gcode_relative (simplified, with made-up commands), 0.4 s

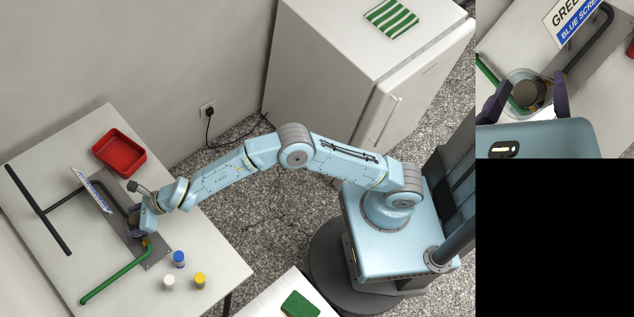R 856 -20 107, 78 -10 -62, -13 -99 -1, 67. Base. Camera 707 643 1583, -11 -48 -87, -99 13 5

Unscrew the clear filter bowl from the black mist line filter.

G91 G1 X-13.4 Y0.3 Z1.2 A-0.3 B-0.2 C-23.0 S67.0
